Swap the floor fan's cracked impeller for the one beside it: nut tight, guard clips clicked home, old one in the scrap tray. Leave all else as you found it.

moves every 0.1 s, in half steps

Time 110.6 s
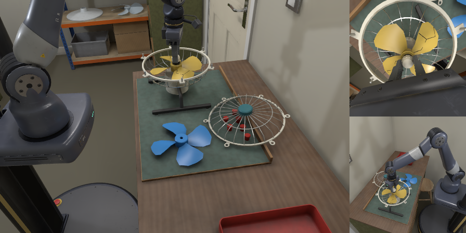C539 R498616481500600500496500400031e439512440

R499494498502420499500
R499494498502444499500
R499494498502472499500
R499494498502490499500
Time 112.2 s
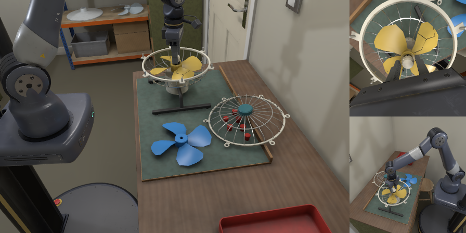C539 R498617481500600500474500403041e439512440

R496498497501606502500
R498498497500606500500
R499498498500606500500
R499498498500606500500
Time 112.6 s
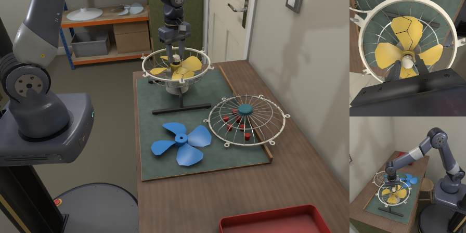C539 R498617481500600500413500450041e439512440

R499498498500608500500
R499498498501606502500
R499498498501606502500
R498498497500608500500
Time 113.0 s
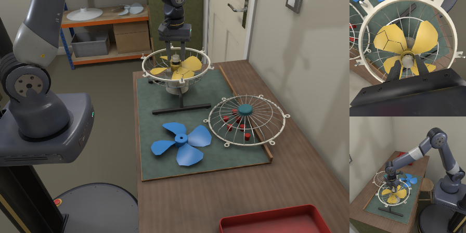C539 R498617481500600500404500527041e439512440

R498498497500606500500
R499498498502608499500
R499498498500606500500
R498498497500606500500
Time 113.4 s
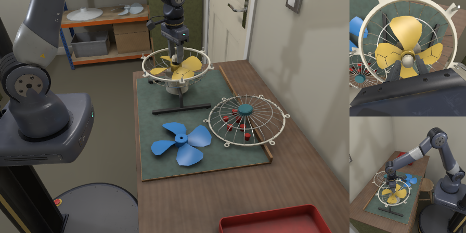C539 R498616481500600500452500588041e439512440

R499500498500606500500
R499498498503606501500
R499498498503606501500
R498498497500606500500
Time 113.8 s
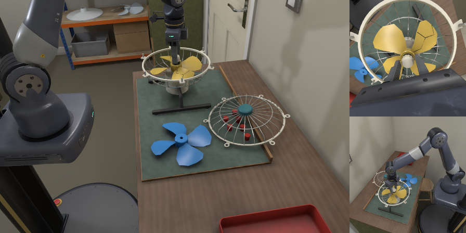C539 R498616481500600500529500596041e439512439

R498498497500608500500
R497498499500604500500
R499498498501606502500
R499500498501606502500
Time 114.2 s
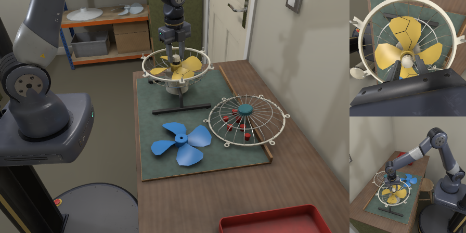C539 R498616481500600500589500546041e439512440

R499498498500606500500
R499498498500606500500
R499498498500606500500
R498498497500606500500
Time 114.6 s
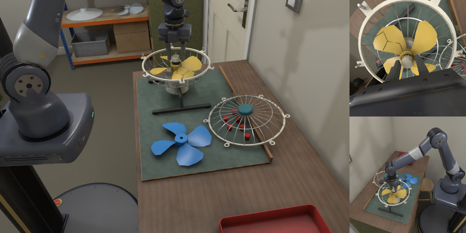C539 R498617481500600500595500470041e439512440

R498498497500594500500
R499498498502570499500
R499500498500542500500
R498498497500516500500
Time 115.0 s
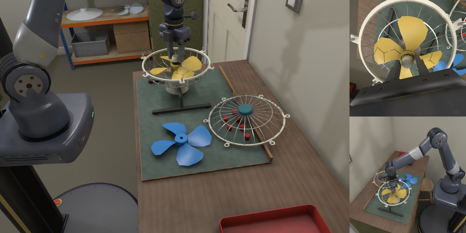C539 R498617481500600500573500431041e439512439

R499498498500504500500
hold
R497500499500500500460
hold
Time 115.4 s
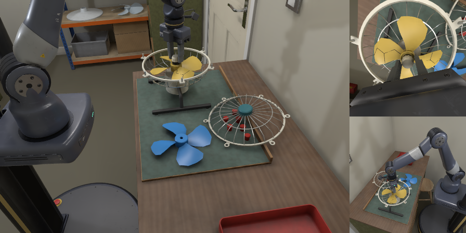C539 R498617481500600500572500431033e439512440

R498498497
hold
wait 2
R499496498500490500500
R499492498500474500500
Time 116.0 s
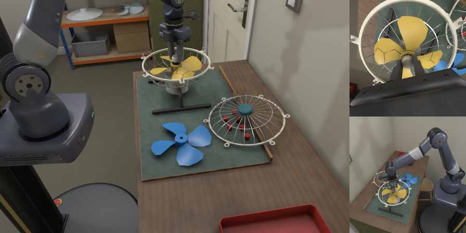C539 R498617481500600500574500433029e439512440

R498490497499450498500
R498490497499420498500
R498490497500400500500
R499490498500392500500
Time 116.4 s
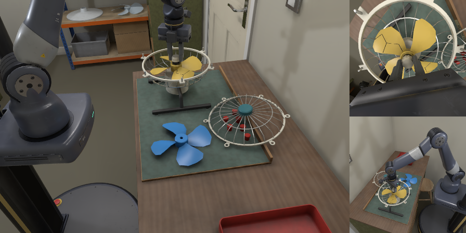C539 R498617481500600500598500480029e439512439

R499490498500392500500
R499490498502394499500
R501490497502394499500
R501490497499394498500
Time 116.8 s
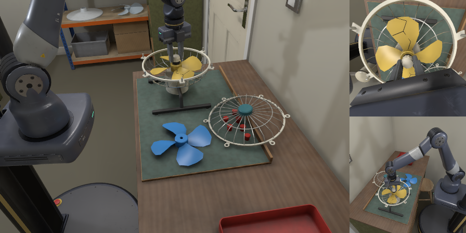C539 R498617481499600500583501556029e439512439

R501490497501392497500
R501490497501392497500
R499490498499394498500
R499490498499394498500
